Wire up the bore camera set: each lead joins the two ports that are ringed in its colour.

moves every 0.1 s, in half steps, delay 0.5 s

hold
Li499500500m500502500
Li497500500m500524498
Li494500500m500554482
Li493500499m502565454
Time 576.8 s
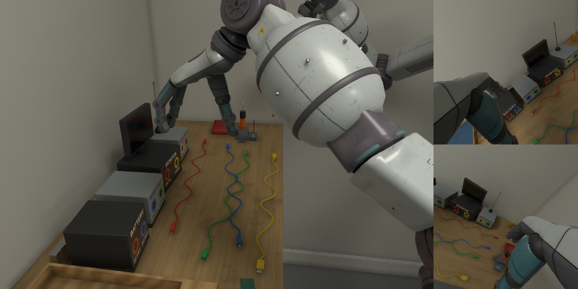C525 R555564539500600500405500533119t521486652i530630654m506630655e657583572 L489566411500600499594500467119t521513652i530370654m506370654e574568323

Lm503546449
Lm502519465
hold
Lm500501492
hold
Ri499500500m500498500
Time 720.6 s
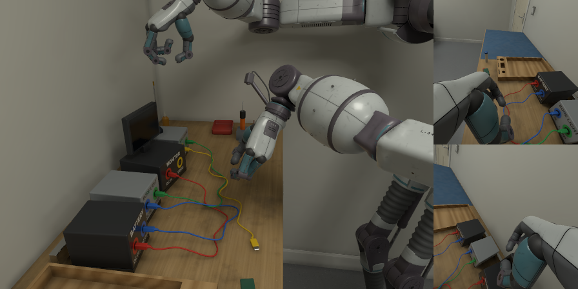C525 R469547472501600500407501463011t524536634i526580635m509554592e544527579 L509605428445581520506479598010t524464634i526420635m509445593e604564349

L524466397e582452450
L522464402e578452457
L522464413e570456465
L516464432e555462473
L512472449e540470482
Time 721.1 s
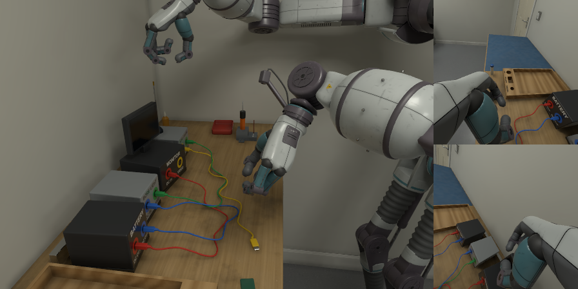C525 R469547472501600500407501463011t524536634i526580635m509554592e544528579 L515597398445581520506479598010t524464634i526420635m509445593e624553333

L508486469
L504494486
hold
hold
hold
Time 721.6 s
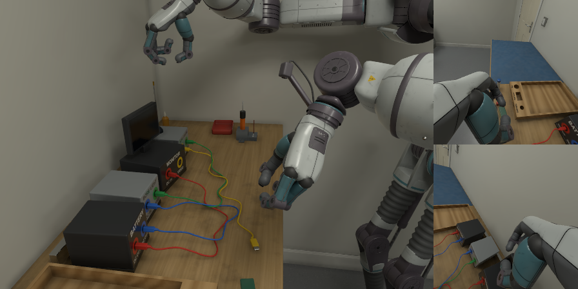C525 R469547472501600500407501463011t524536634i526580635m509554592e544528579 L520588379445581521506479598010t524463634i526420635m509445593e641542324

hold
B500502499
B499506496
B499511493
B498516490
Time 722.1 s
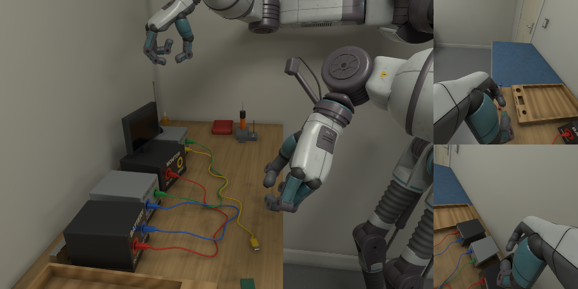C525 R469547472501600500407501463011t524536634i526580635m509554592e544528579 L520587376445581520505479598010t524463634i526420635m509445593e642541324

B497520487
B497524484
B497527482
B496531480
B496533479
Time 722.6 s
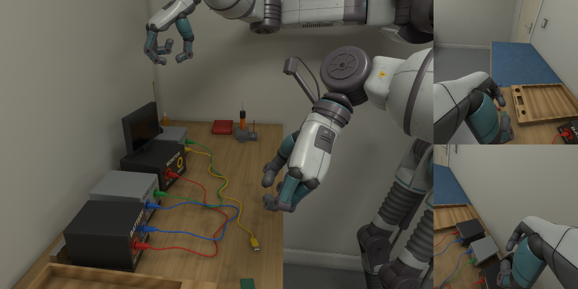C525 R470547472501600500406501465011t524536634i526580635m509554592e547528577 L519587375446581521508479598010t524463634i526420635m509445593e640541321

B496536477
B496537476
B495539474
B495540474
B495540474
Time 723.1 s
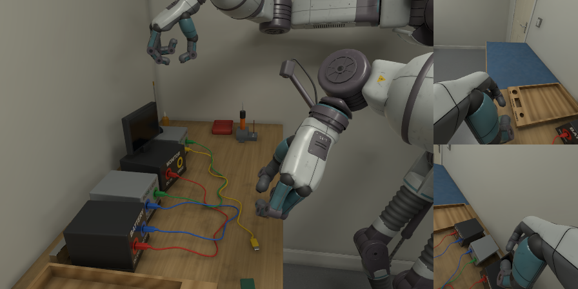C525 R472547470501600500404501472011t524536634i526580635m509554592e556528571 L515587371448581525514479597010t524463634i526420635m509445593e632541309

B496539475
B496538475
B496537476
B495535477
B496532479
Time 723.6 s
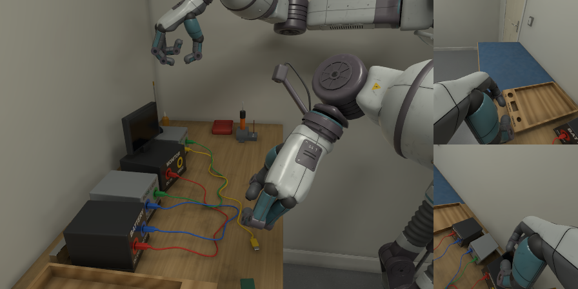C525 R476547469501600500402501480011t524536634i526580635m509554592e568528561 L510587366450581530522479595010t524463634i526420635m509445593e620541293

B496529481
B497526483
B497523485
B498519488
B498514491
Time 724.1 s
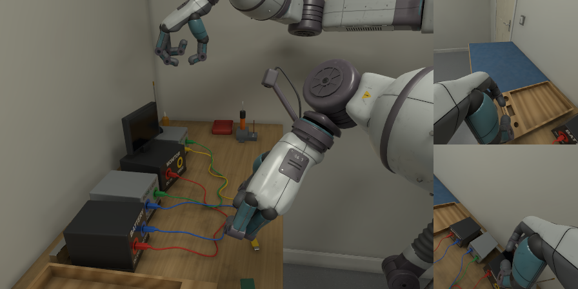C525 R479547466501600500401501489011t524536634i526580635m509554592e579528551 L503587361453581534531479593010t524463634i526420635m509445593e608541279

B499509494
B499505497
hold
hold
hold
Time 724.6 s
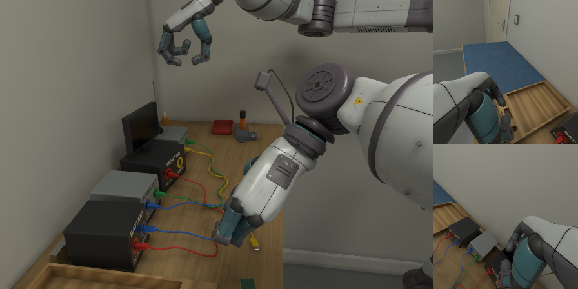C525 R480547465501600500400501493011t524536634i526580635m509554592e584528544 L500587358454581536535479591010t524463634i526420635m509445593e600541272

hold
hold
R509522489t500498500i500503500
R519546479500500502500
R528574468
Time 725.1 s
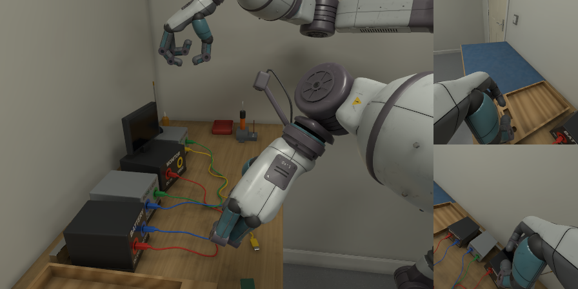C525 R480547465501600500400501494011t524536634i526580635m509554592e585528544 L500587359454581536536479591010t524463634i526420635m509445593e599541271

R534582462500498502500
R540590456e512546505
R542592454500498502500e510546503
R542590454e510548499
R542594456e510552495
R540588454e510550491
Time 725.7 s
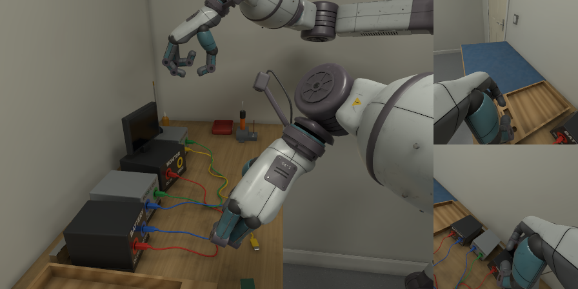C525 R485558460500600500400500494014t524534634i526583635m509554592e587535544 L500587359454581536536479591010t524463634i526420635m509445593e599541271

R542590454500500502500e509550489
R542592454500498502500e509554489
R542592456e509554487
R540592456e509554483
R540592456498500502500e509552483
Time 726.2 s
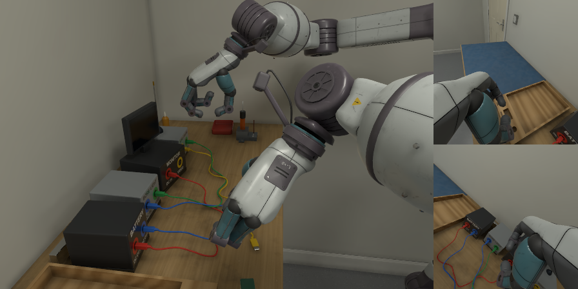C525 R496583447499600500400499493014t524534634i526583635m509554592e589548544 L500587358454581536536479591010t524463634i526420635m509445593e599541271

R536588460
R534588464500498502500
R530580466
R528582468e511542479
R523580475e513540481
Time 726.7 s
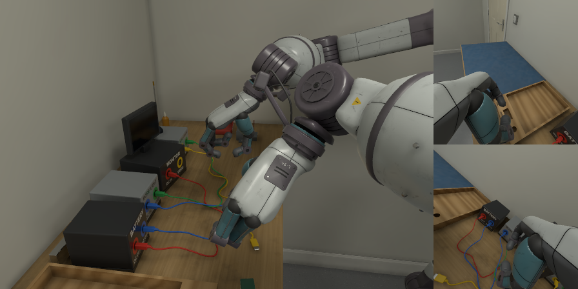C525 R506605437498600500400498492014t524534634i526583635m509554592e591562540 L500587359454581536536479591010t524463634i526420635m509445593e599541271

R519576479500500502500e513538485
R515564485e513534487
R511546489e510524491
R504520496
hold
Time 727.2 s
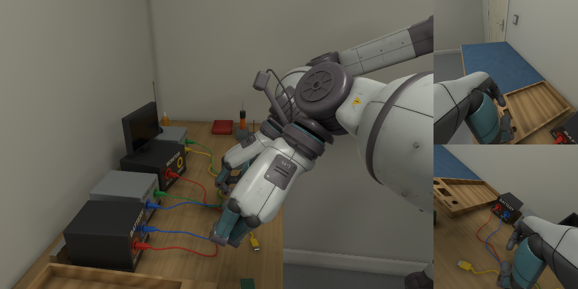C525 R514629427497600500400497491014t524534634i526583635m509554592e594574535 L500587358454581536536479591010t524463634i526420635m509445593e599541271

hold
hold
hold
R503510480
R506518460
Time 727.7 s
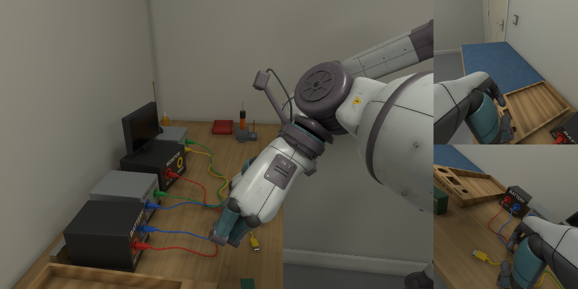C525 R517639425496600500400496491014t524534634i526583635m509554592e596579532 L500587358454581536535479591010t524463634i526420635m509445593e599541271

R509526451
R506526458
R505530472e497516476
R503530486498502502500e501512486
R502530496
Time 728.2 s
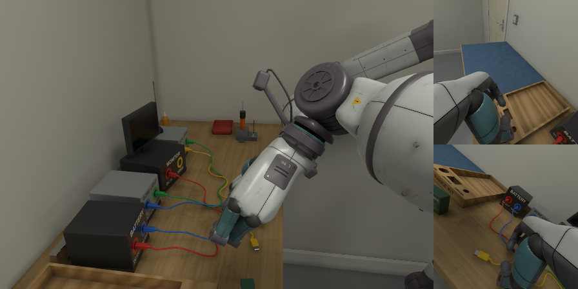C525 R517641421496600499400496491014t524534634i526583635m509554592e595581529 L500587359454581536535479591010t524463634i526420635m509445593e599541271

R502528498
R500520500
hold
hold
hold
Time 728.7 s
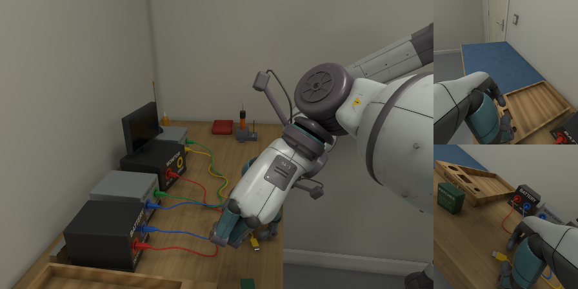C525 R518648415495600499400495492014t524534634i526583635m509554592e595585524 L500587359454581536536479591010t524463634i526420635m509445593e599541271

R498504500
hold
Ri499500500
hold
Rt501499501
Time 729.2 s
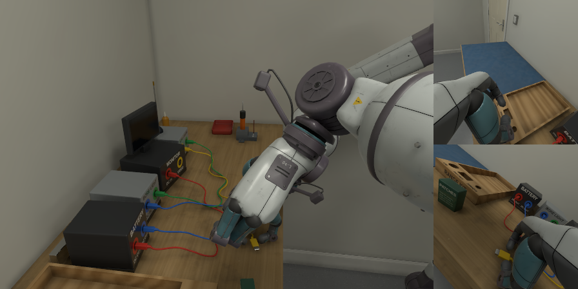C525 R519650415496600499400496492014t524534633i526583635m509554592e596586523 L500587359454581536536479591010t524463634i526420635m509445593e599541271

hold
Rt500501501i500498500
R500502500t500505500i500495500
hold
Ri500495500
Ri500495500
Ri500495500
Rt500502500i500495500
Rt500498500i500499500
R500504500t500500499i500499499
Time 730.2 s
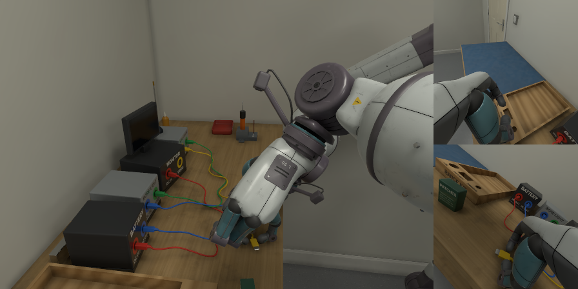C525 R519650414496600499400495492008t524538633i526578635m509554592e596586523 L500587358454581536536479591010t524463634i526420635m509445593e599541271

Rt501503499i501497498m500500497
Rt501505498i501496498m500499496
Rt501504499m500500496
Rt501505499i501495499m500500496
Rm500500496
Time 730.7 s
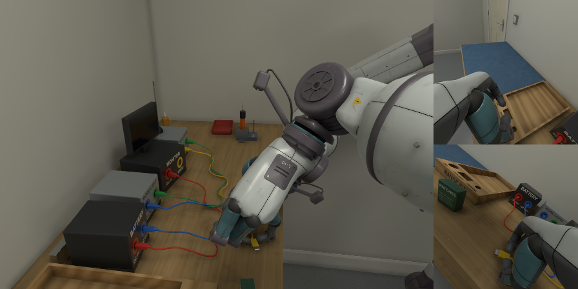C525 R518650414495600499400495492005t524538633i527573635m509554592e596586523 L500587358454581536536479591010t524463634i526420635m509445593e599541271

Rm500500496
Rm500500496
hold
Rm500500496
R500502502494500498500
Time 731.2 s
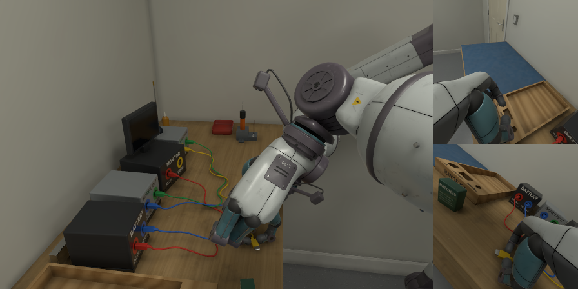C525 R518650414495600499400495492003t524540632i528572635m509554586e596586523 L500587359454581536536479591010t524463634i526420635m509445593e599541271

R500502502484500495500
R498502502474500493500m500502499
R498502502468500494500
R500502504466500494500
R500502504466500494500
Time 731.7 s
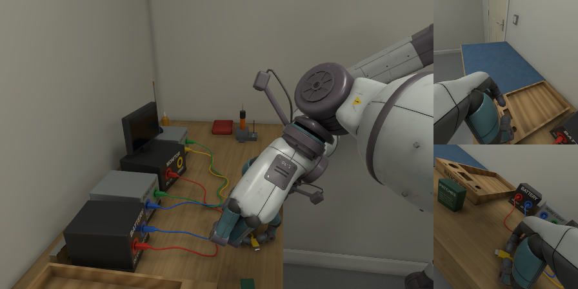C525 R519650414495600498400495492003t524540632i528572635m509554581e596586524 L500587358454581536536479591010t524463634i526420635m509445593e599541271

R500502502464500492500
R500504502464500492500
R500504502468500494500
R500502502472500495500
R500502500478500497500
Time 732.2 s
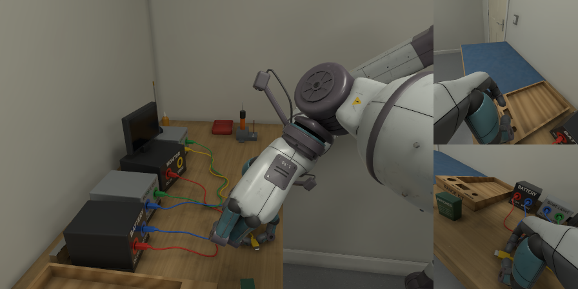C525 R519650414501597474400499493004t524540632i528572635m509556579e604590531 L500587359454581536536479591010t524463634i526420635m509445593e599541271

R500502500484502497500
hold
R500502500496500500500
hold
hold
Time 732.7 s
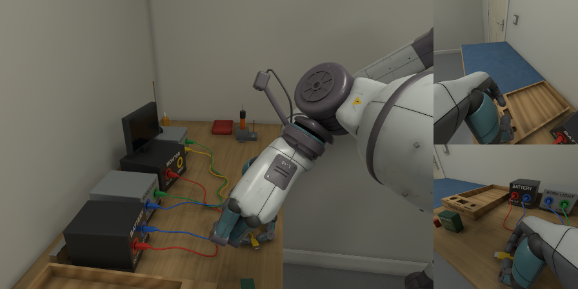C525 R519649413506586449400503492004t524540632i528572635m509556579e611593536 L500587359454581536536479591010t524463634i526420635m509445593e599541271

R500482502t501507498i501493497
R498464504500504498500t502515494i502486492m500499502
R494454508502512498500t503522489i504479486
R495458514502520498500t503523488m500500501
R493456522502530500500t503524488i505477486m500501499
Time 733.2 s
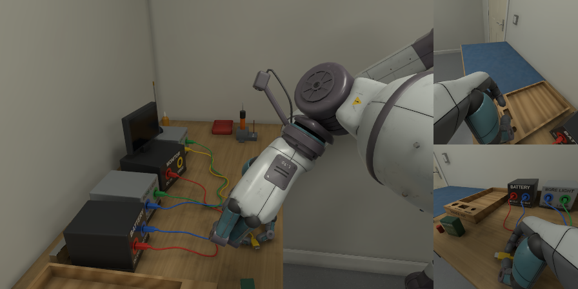C525 R519649413506582444400503493004t524540632i528572635m509556579e612594537 L500587358454581536536479591010t524463634i526420635m509445593e599541271

R491456528504536500500i505477485m500501498e514514497
R490462533504538498500e508512494
R486468537504540498500t504524487e508512492
R484480543504540498500e507516490
R482482547504540498500
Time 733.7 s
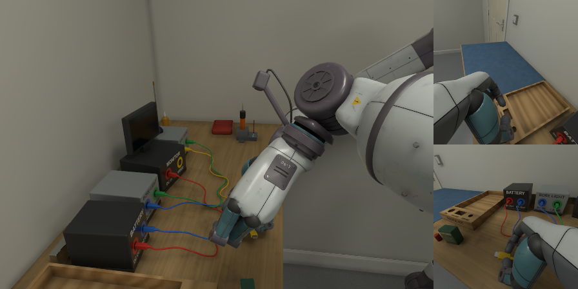C525 R518640415502583444400504503003t524540633i527572636m509555581e614595538 L500587358454581536536479591010t524463634i526420635m509445593e599541271

R481488551504540498500
R481492551504538498500
R481492551506538498500
R479494553506540498500e493506484
R479496553504540500500e491504482
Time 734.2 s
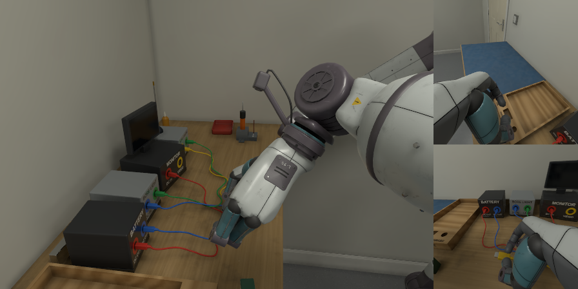C525 R513631427483584449409505540003t524541633i527572636m509556579e616598536 L500587358454581536536479591010t524463634i526420635m509445593e599541271

R477498555504540500500e489504483
R477500555506540498500
R477500557506540498500
R477498555504540498500
R477502557504540498500
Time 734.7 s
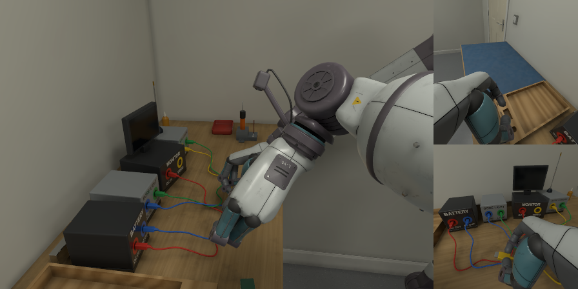C525 R507629441468586460428505569003t524541633i527572636m509556579e616600533 L500587358454581536536479591010t524463634i526420635m509445593e599541271

R477502555506540498500e479498475
R475504555506540498500e475494475
R475502555506540498500
R475502555504540496500
R475504553504540496500
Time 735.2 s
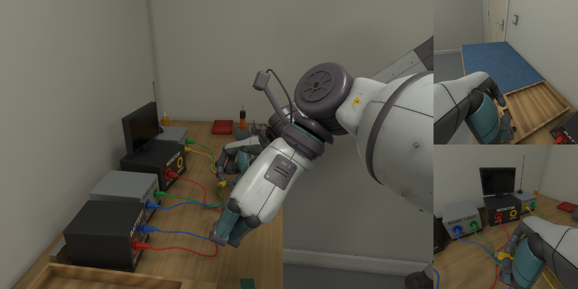C525 R501629456458587475457504590003t524541633i527572636m509556579e614602527 L500587358454581536536479591010t524463634i526420635m509445593e599541271

R473504552504538498500
R475508551506538498500
R475508551506540498500e468486466
R473510550506540498500e464482464
R470510546504540498500e464482460
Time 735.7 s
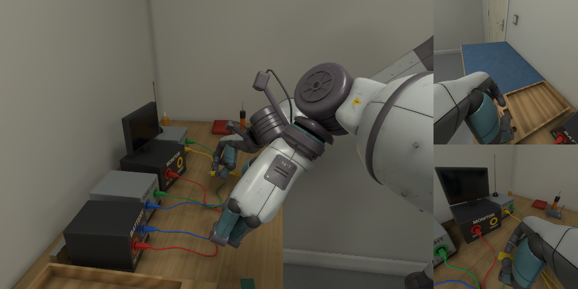C525 R494630472455589494491502600003t524541633i527572636m509556579e608602520 L500587359454581536535479591010t524463634i526420635m509445593e599541271

R472518542504538498500e463484452
R470520538504538500500e463480450
R472522532504532500500
R471520528504526498500
R469512522502516498500
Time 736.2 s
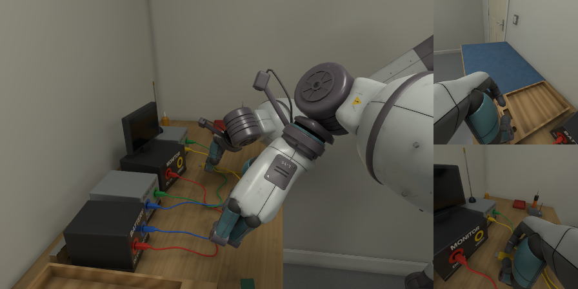C525 R488632486458590512525499597003t524541633i527572636m509556579e600599511 L500587359454581536535479591010t524463634i526420635m509445593e599541271

R469506516500508500500
R480502509
hold
hold
hold
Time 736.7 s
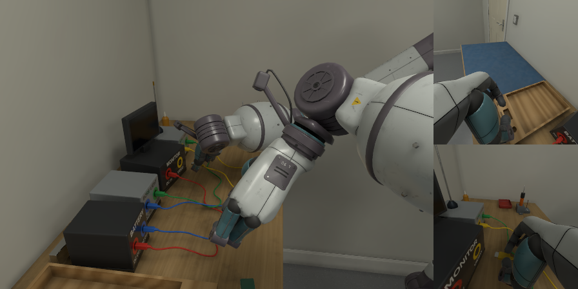C525 R481637494464590524549496587003t524541633i527572636m509556579e591593499 L500587358454581536535479591010t524463634i526420635m509445593e599541271

R488498505500498496500
R474498507499496490500
R472494507497496490500
R480498505
R486500507500498498500
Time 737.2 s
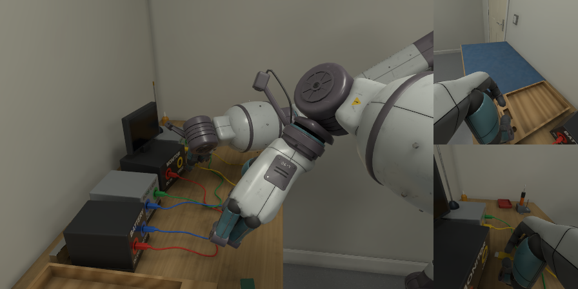C525 R478637495465590525550496586003t524541633i527572636m509556579e589591497 L500587359454581536536479591010t524463634i526420635m509445593e599541271

R488500505
R492498502
hold
hold
hold
